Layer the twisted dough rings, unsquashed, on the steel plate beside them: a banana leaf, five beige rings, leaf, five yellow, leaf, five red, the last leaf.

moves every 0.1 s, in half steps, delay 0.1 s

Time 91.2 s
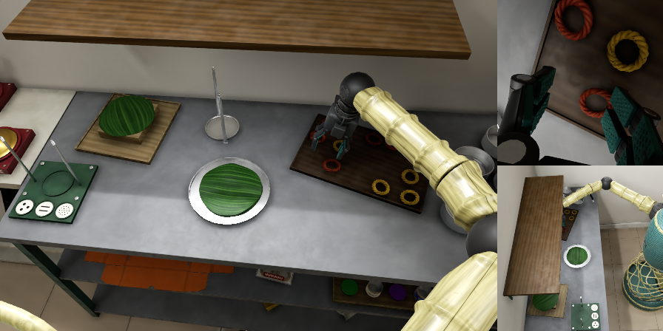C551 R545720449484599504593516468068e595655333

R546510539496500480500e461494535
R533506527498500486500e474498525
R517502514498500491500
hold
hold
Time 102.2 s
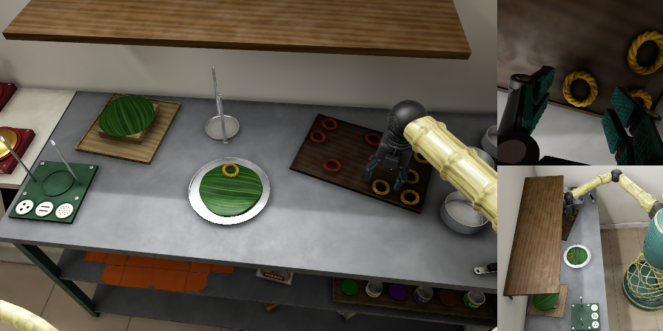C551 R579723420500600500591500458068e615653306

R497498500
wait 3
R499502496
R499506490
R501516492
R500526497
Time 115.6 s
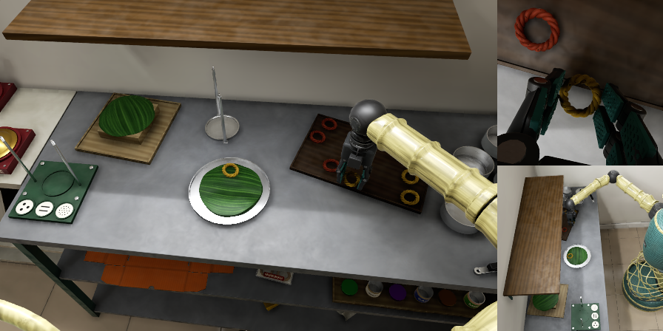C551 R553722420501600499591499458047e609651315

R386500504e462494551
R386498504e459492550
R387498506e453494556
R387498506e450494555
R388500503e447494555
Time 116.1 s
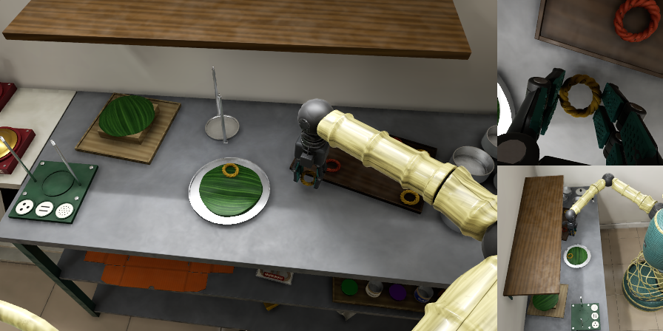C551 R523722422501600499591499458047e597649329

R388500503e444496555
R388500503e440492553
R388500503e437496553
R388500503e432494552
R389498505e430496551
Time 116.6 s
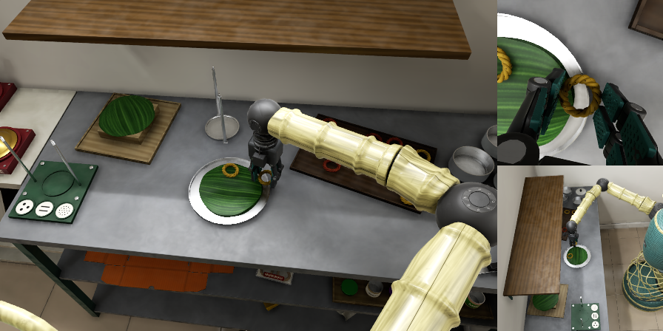C551 R492722423501600499591499458047e581647344

R390500506e429502549
R395500505e428498545
R406500503e433498538
R422498503e444496529
R440498501e460500521
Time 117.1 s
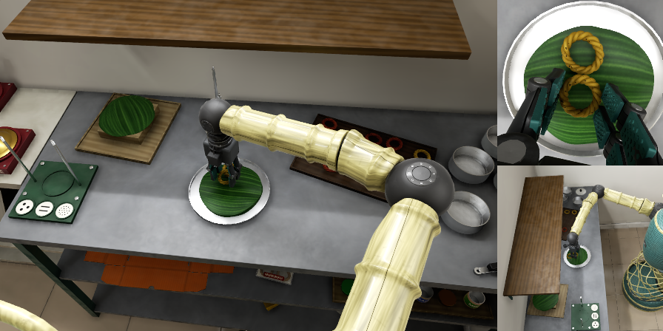C551 R464722424501600499591499458047e562646357

R459500501
R477500501
hold
hold
hold
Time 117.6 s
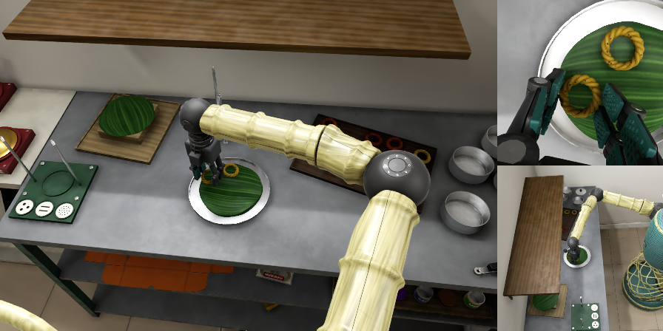C551 R454722425501600499591499458047e554646361

hold
hold
R502500499
hold
hold
hold
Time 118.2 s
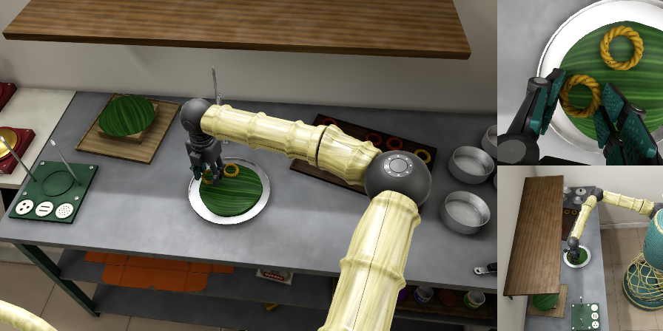C551 R455722424500600499591499458047e555646361

R500504500
R500512500
R500524500
R500530500
R500526500e501516502
R498516501500500500512e501516502
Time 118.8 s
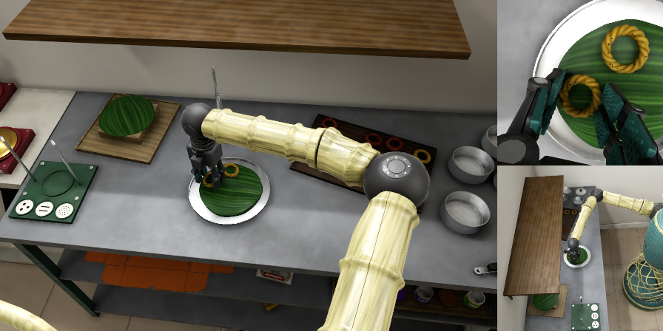C551 R455727424500600499591499458047e555647361

hold
hold
R499500498
hold
R500500500
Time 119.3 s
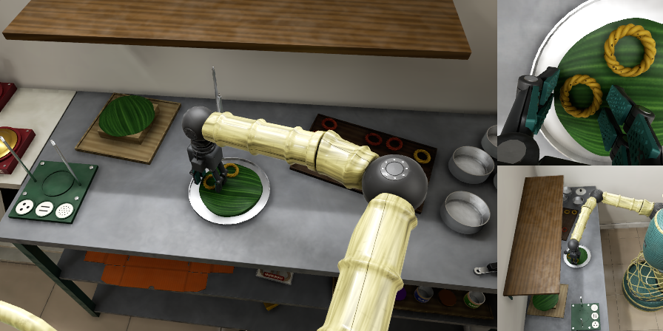C551 R455729425500600499591499458059e554649362

hold
hold
R500488500
R500478500
R502466499
R506462498e508484494
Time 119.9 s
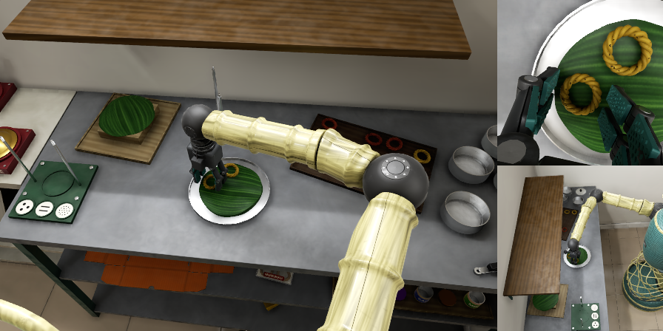C551 R455727425500600499591499458059e555648361

R520464496e521488488
R537474495e534492482
R557486494e546490474
R573494494e558494467
R589498491500500500500e569504461
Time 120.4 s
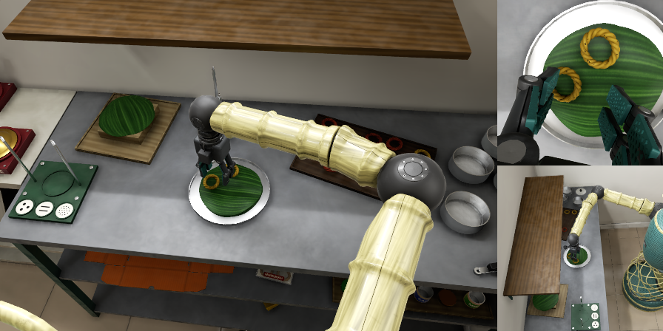C551 R463719424500600500591500458059e561644357

R602500490e574502454
R607502488e577504448
R607500491e573504447
R606498489e570502444
R609498490e566508445
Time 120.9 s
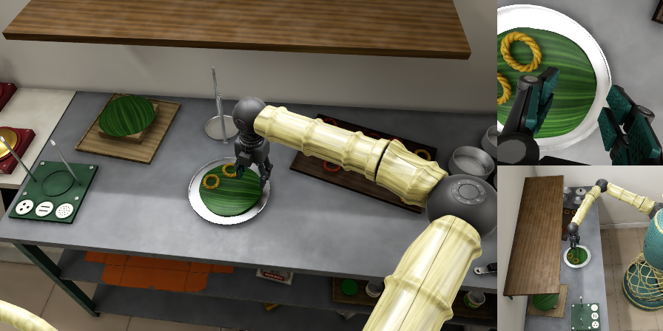C551 R489719421500600500591500458059e581645345

R609498490e565506440
R607502488e559508443
R607500488e558506438
R607500488e552506441
R606500489e549508440
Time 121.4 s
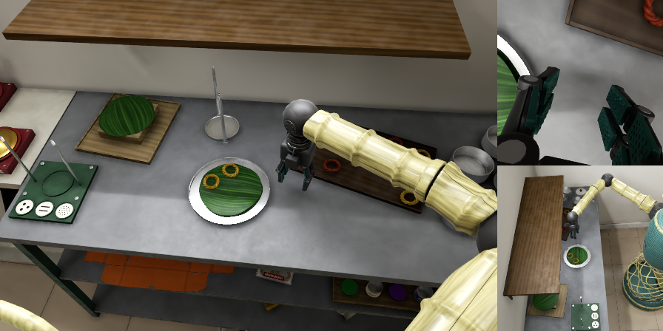C551 R519719418500600500591500458059e598647328

R607500491e546508440
R607498488e544506440
R607498488e539510444
R606498489e536508444
R606500489500500500504e533512446
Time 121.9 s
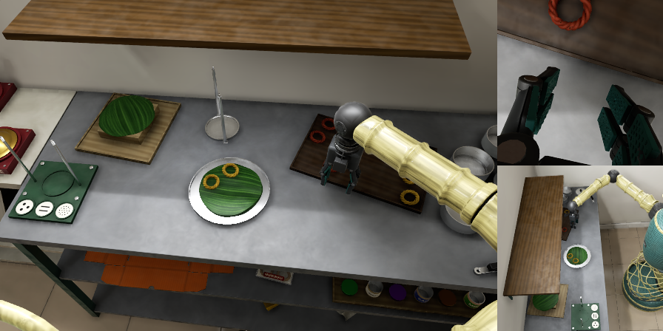C551 R548719415500600500591500458059e610649312

R607500488e530512449
R607500488e525508453
R604504491e522510458
R600508492
R586514490
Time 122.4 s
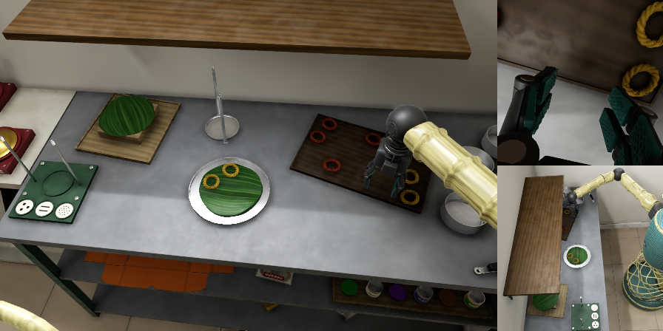C551 R578720412499600500591501458063e618653299

R573516491
R556510495
R539504496
R519500497
Re502506496
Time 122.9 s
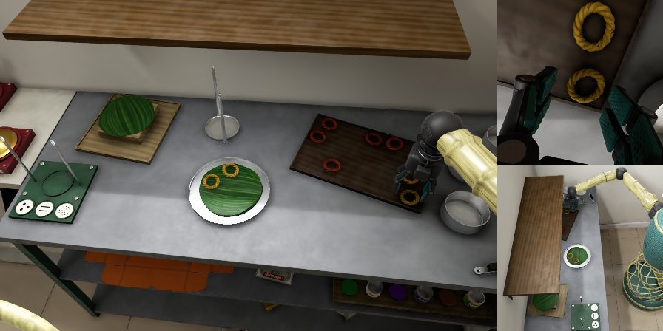C551 R596723410499600500591501458063e621654293

hold
hold
hold
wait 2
R496498501
hold
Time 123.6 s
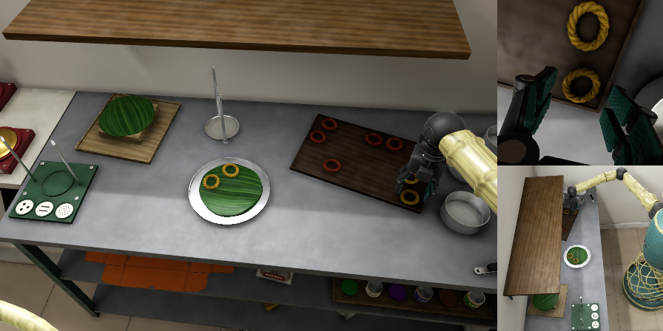C551 R597723410500600500591500458063e621654292

hold
hold
R502502499502500499500
R502506499
R502514499
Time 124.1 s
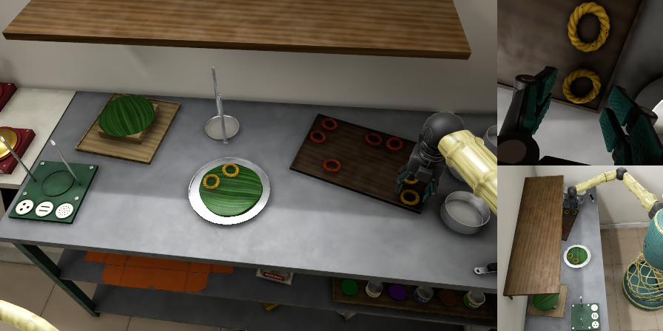C551 R597723410500600500591500458063e621654292

R500522500
R500526500
R499526498
R499518498
R497508500
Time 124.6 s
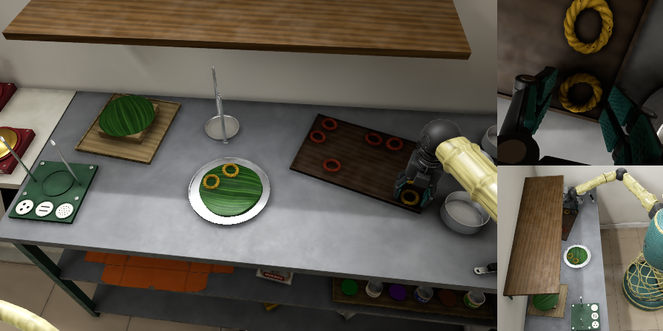C551 R597730410500600500591500458063e621656293

R498500501
hold
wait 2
R499500498
R499504498
R500506500
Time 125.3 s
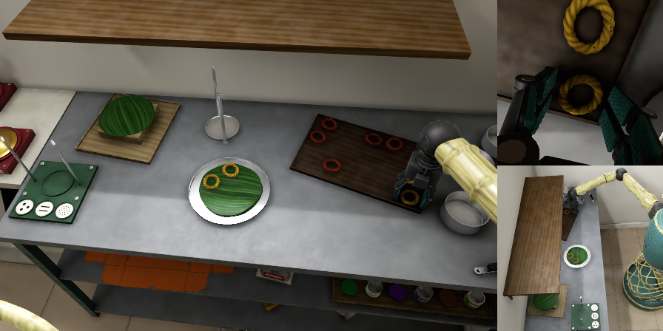C551 R597730410500600500591500458063e621656293

R498508501
R497498500
hold
hold
hold
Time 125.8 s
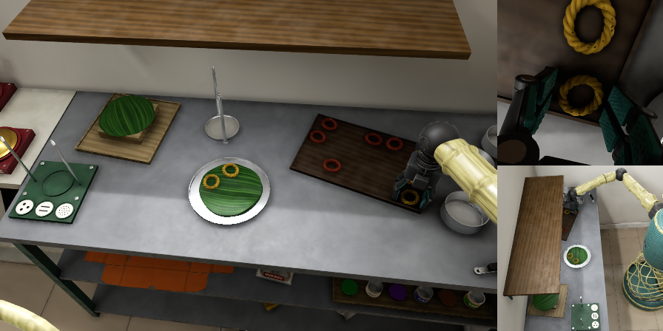C551 R597731410500600500591500458063e621656293

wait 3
R498496501
R494496502
R491498505
R488500505
R488500505
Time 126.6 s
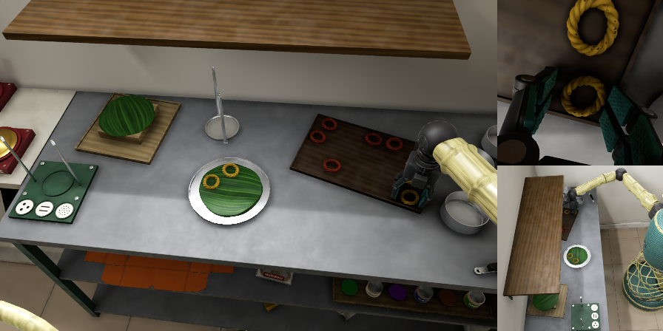C551 R596731410500600500591500458063e621656293

R493500504
R497502503
hold
R499500498
R499500498500502500485
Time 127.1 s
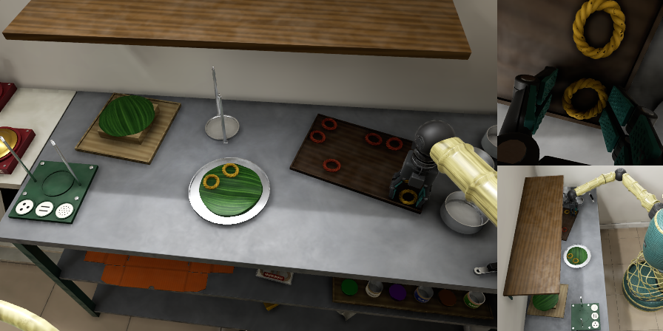C551 R595731411500600500591500458063e620656295

hold
hold
hold
hold
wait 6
R499488498
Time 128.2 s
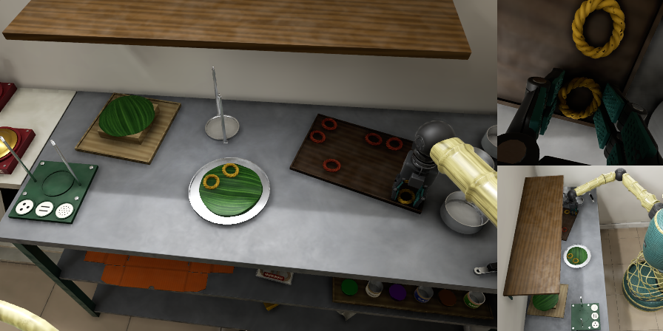C551 R595732411500600500590500457048e620656294

R497478500
R494468500
R492464499
R477466498500498500500
R457472499e496496508
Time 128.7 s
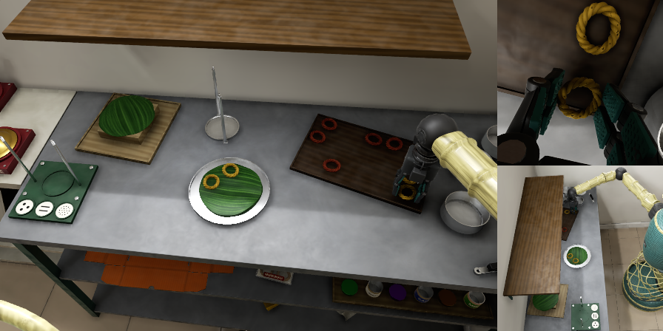C551 R593725411500600500590500457048e620654294

R436484499499498498500
R421496499
R407500498500496500500
R394498498e485496531
R388498497500496500500e479498541
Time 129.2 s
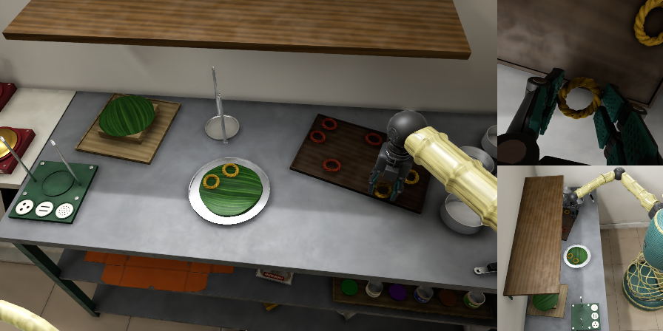C551 R573722410501600500592500460048e618651298

R388500497498496501500e478496542
R385500497500496503500e475490545
R385498497501496502500e472490547
R388498497500496500500e467490551
R388500497498496501500e464490554
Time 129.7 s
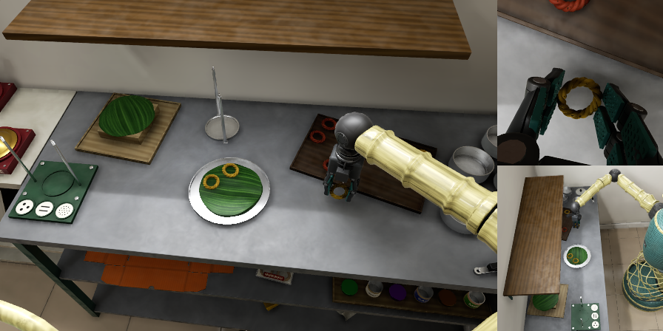C551 R543722410501600500593500463048e612649310

R388498497498496501500e460492558
R388498497500496500500e457490557
R388500497500496500500e454490557
R388500497501496502500e450492558
R388498497501496502500e447492558
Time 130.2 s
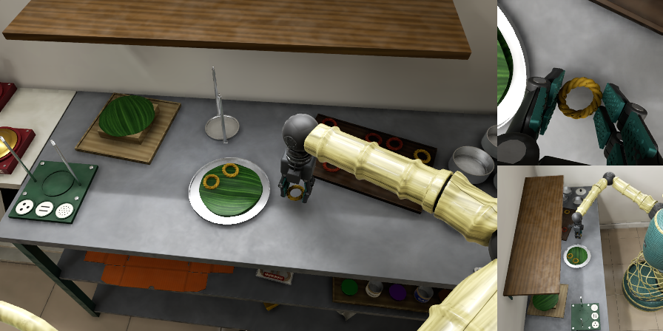C551 R513722409501600500594499466048e600647326

R388500497e441492560
R388500497498496501500e438494560
R388500497498496501500e432492559
R390500496500496500500e430492556
R394500498501496502500e432498552
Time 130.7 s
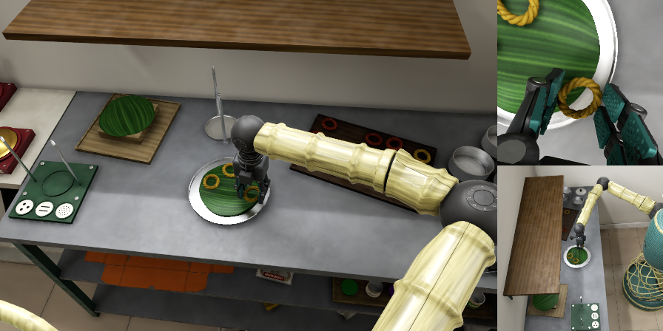C551 R483722409501600500595499469048e584644342

R407498498501496502500e436500546
R422500498e449500535
R441500498e459500526
R457498499500498500500
R479498500
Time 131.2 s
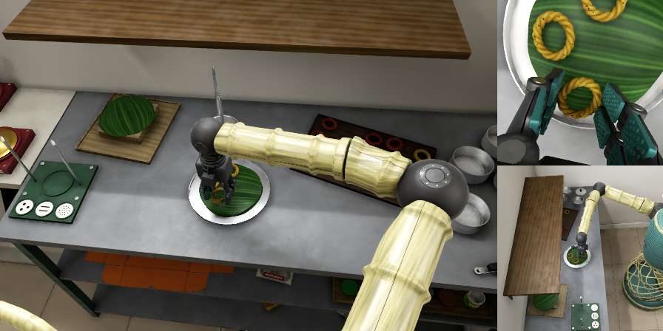C551 R462722408501600500596499472048e568644353

hold
hold
hold
hold
R500500500
R503500500
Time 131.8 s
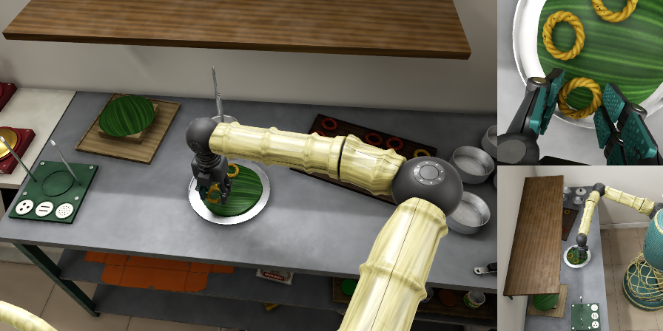C551 R460722408501600500596499472048e565643355

hold
R500500500
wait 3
R499504498
R497512497
R497524497
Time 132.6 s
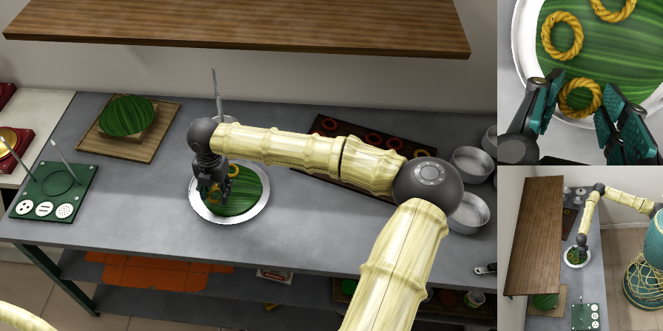C551 R460723408501600500596500472048e566643355

R499530498e504520502
R500526500
R500518500500500500512
R500508500
hold
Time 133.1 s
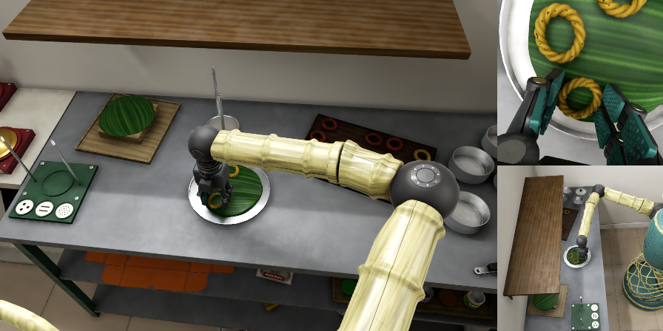C551 R460729408500600500596500472050e565647355

hold
hold
hold
R500488500
R500478500
R502466499
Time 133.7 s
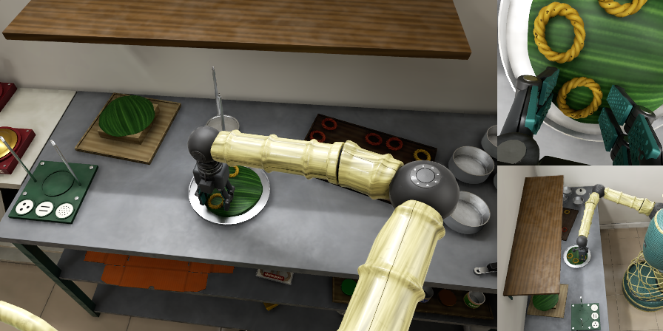C551 R460728408500600500596500472060e565646355

R504462499e509486492
R521464503500496500500
R538474505500492500500
R556484508500488500500e541498474
R573494509500484500500e551510468
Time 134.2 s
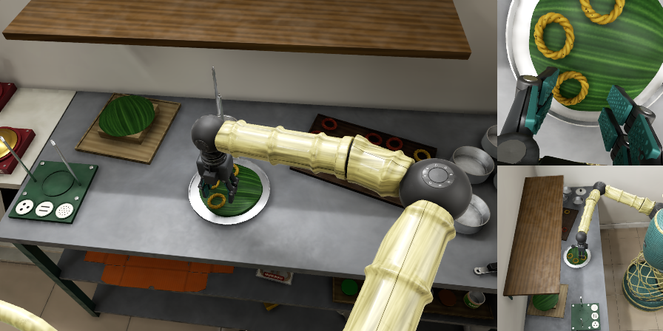C551 R465720409500600500597500475060e569642352

R590500513500482500500e562512458
R601500514500480500500e561506454
R607500515500478500500e561508451
R607500515499478498500e560510450
R607500515499480498500e555512451
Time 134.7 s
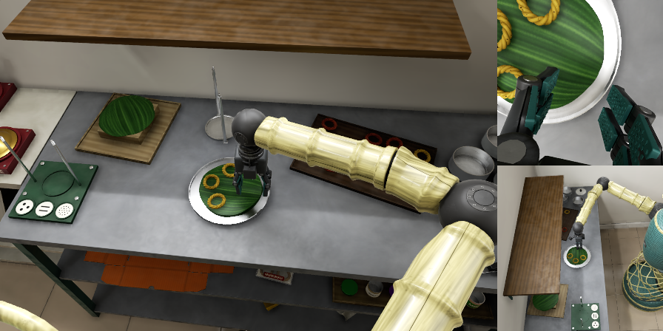C551 R489719412500600500600500492060e585644341

R608500516500480500500e551512452
R609500515502478499500e550510450
R608500514502478499500e544508453
R607500515499478498500e538512458
R605500516499478498500e536510456
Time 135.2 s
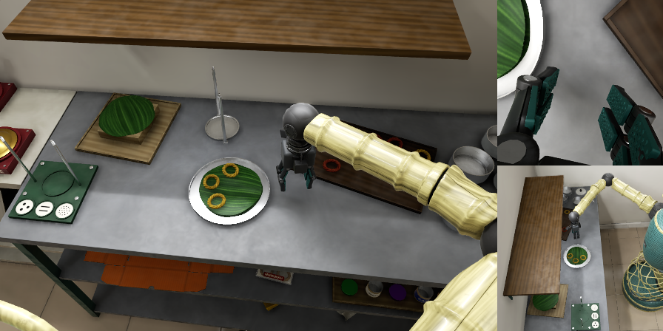C551 R519719416499600500599501513060e599647327

R607500515502478499500e533510459
R607498515502478499500e532506457
R607498515502480499500e526508465
R607500515499480498500e523508468
R607500515499478498500e520506470
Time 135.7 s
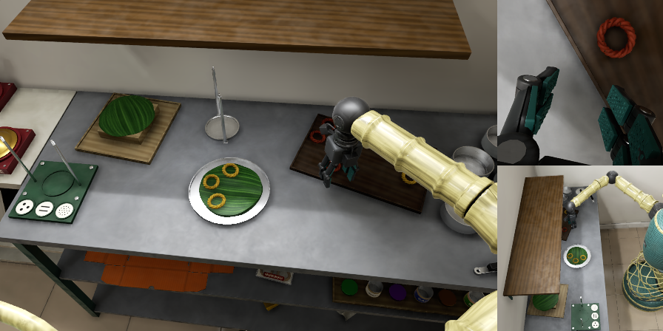C551 R548719420499600500595501533060e608650316

R607498515502478499508e518510475
R607498515502478499500
R605500513502478499500
R604504515502480499500e510510487
R599508516502480499500e506510492
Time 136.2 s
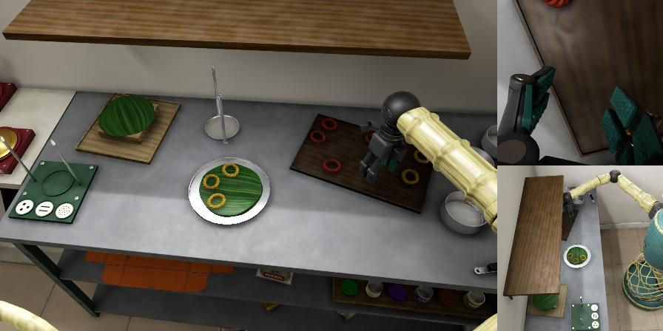C551 R577720424499600500586501552068e612652309

R587514513500482497500e503508495
R571516510500486497500e502510499
R553512507502488499500
R536506506502492499500
R518500503
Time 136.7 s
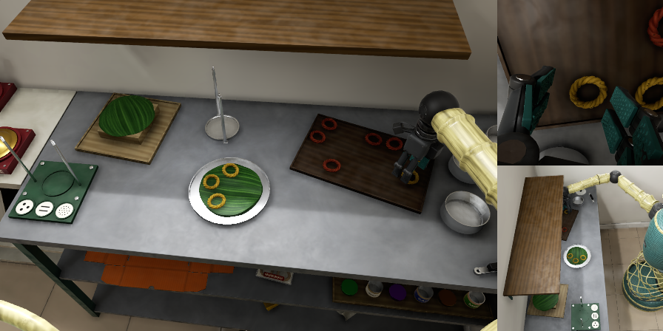C551 R599723427499600500577501564068e613655308

hold
hold
hold
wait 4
R497498500
hold
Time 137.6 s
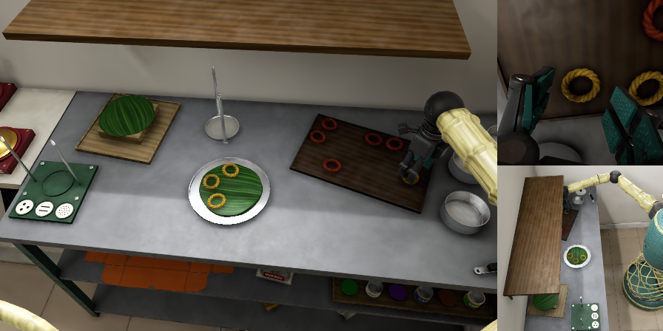C551 R602723428500600500576500565068e613655308

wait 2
R498500501500498500500
R500506503
R500516503
R498524501
R498528501
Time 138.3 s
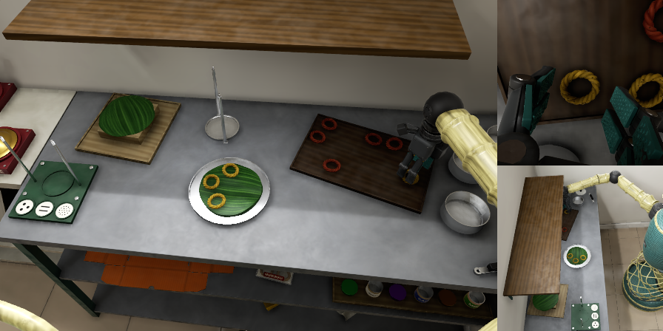C551 R602725428500600500575500566068e613655309

R500528500
R499522498
R499512498
hold
hold
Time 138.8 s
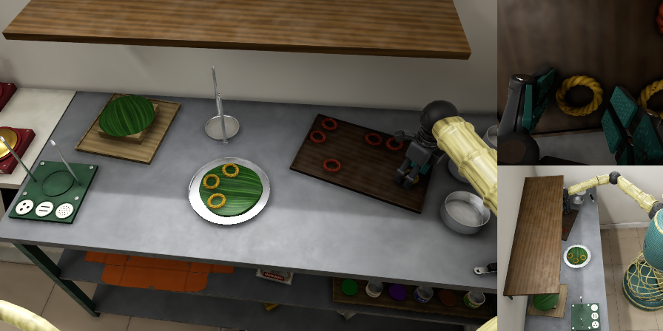C551 R602732428500600500575500566068e613657309

R497498500500500500480
Re502510499
hold
hold
hold
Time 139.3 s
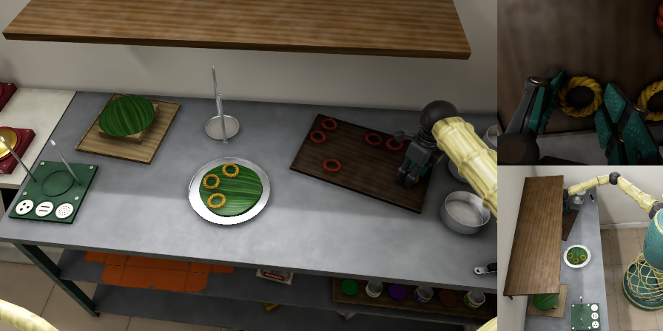C551 R602731428499600500575500566050e613658309

hold
hold
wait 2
R500490500
R499480498
R496468498
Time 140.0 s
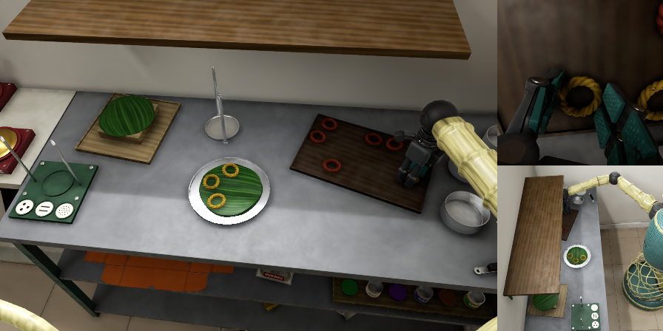C551 R602731428500600500575500566049e613658309

R492462499
R477464501
R460472499
R441484498
R424492496e493498514
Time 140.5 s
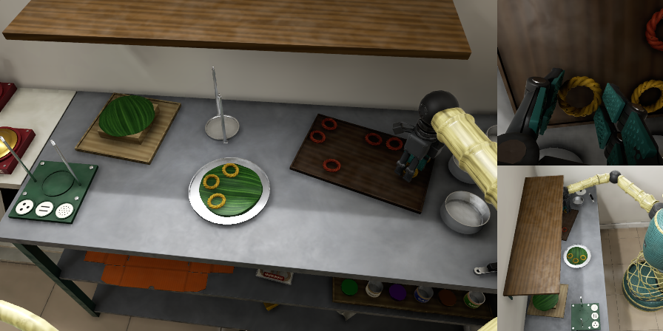C551 R597723428500600500575500566049e613654309

R408498496e492500512
R398500497e489498517
R392498496e485496523
R390498496e482496528
R390500496e479494531
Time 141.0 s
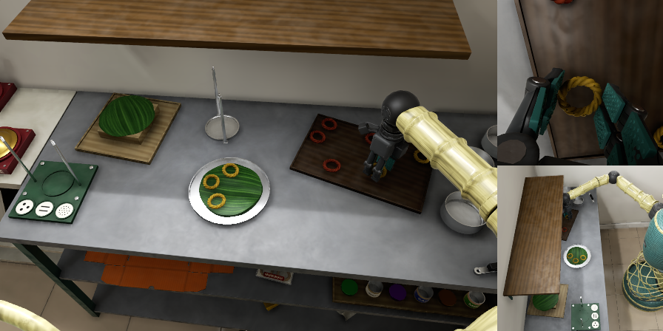C551 R573722427500600500575500566049e610653313

R391500495e477494532
R391498495e474492535
R390498496e468492543
R390500496e465494545
R390500496e464494544
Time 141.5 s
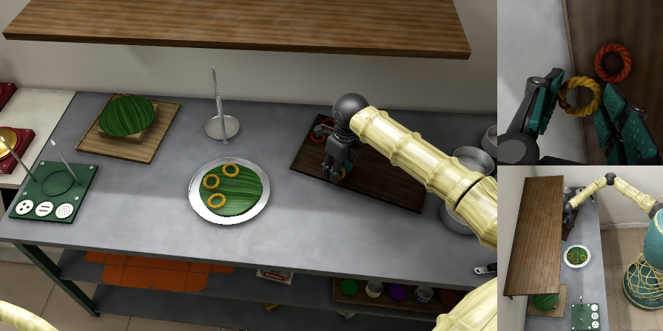C551 R543722426500600500575500566049e603651323

R390498496e461492543
R390498496e456494547
R390500496e453498550
R391500495e450496550
R394500495e449492545
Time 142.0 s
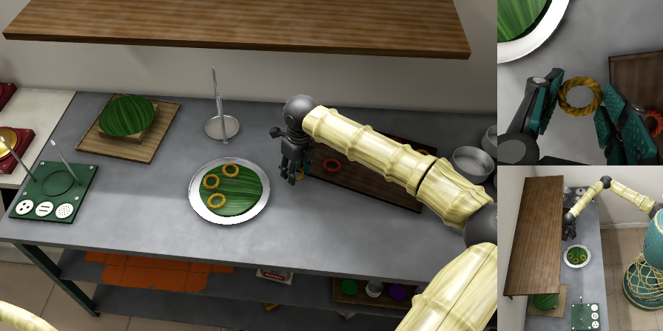C551 R514722425500600500575500566049e592649335

R397498495e446492545
R408498496e451498541
R425498498e457496533
R445500497e467500526
R461500497e476500518
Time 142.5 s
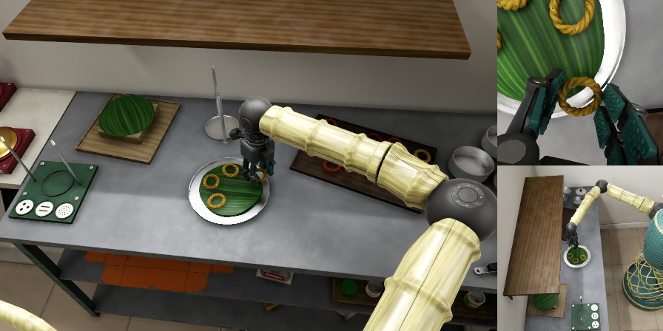C551 R488722424500600500575500566049e579648347

R479498500e489502509
R493500501e495502504
hold
hold
hold
